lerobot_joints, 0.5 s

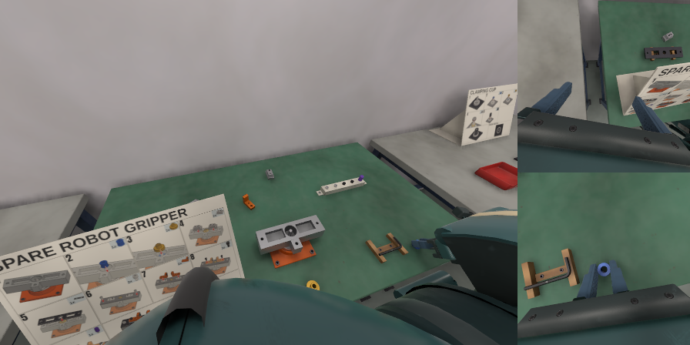R joints 78 120 -127 102 -73 14 -32, 196 -600 875, 48 -6 -87, -10 -99 1, 22. L joints 134 123 -107 120 -91 91 -17, 305 498 1113, 47 -15 -87, -29 -96 0, 110. Torso joints 488. Base. Head -17 43. Camera 109 -24 1421, 70 -22 -68, -29 -96 0
{"right_j1.pos": 77.7, "right_j2.pos": 119.6, "right_j3.pos": -127.0, "right_j4.pos": 101.9, "right_j5.pos": -72.6, "right_j6.pos": 14.4, "right_j7.pos": -31.8, "right_grip.pos": 20, "left_j1.pos": 133.6, "left_j2.pos": 123.0, "left_j3.pos": -107.3, "left_j4.pos": 120.1, "left_j5.pos": -91.0, "left_j6.pos": 90.6, "left_j7.pos": -16.5, "left_grip.pos": 100, "t1.pos": 487.7, "forward.pos": 0.0, "left.pos": 0.0, "turn_left.pos": 0.0, "pan.pos": -17.1, "tilt.pos": 42.9}

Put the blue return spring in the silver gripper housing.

{"right_j1.pos": 72.9, "right_j2.pos": 121.8, "right_j3.pos": -120.6, "right_j4.pos": 106.4, "right_j5.pos": -74.6, "right_j6.pos": 16.5, "right_j7.pos": -30.1, "right_grip.pos": 1, "left_j1.pos": 133.6, "left_j2.pos": 123.0, "left_j3.pos": -107.4, "left_j4.pos": 120.0, "left_j5.pos": -91.0, "left_j6.pos": 90.6, "left_j7.pos": -16.6, "left_grip.pos": 100, "t1.pos": 487.7, "forward.pos": -0.3, "left.pos": -0.1, "turn_left.pos": 0.0, "pan.pos": -17.1, "tilt.pos": 42.9}
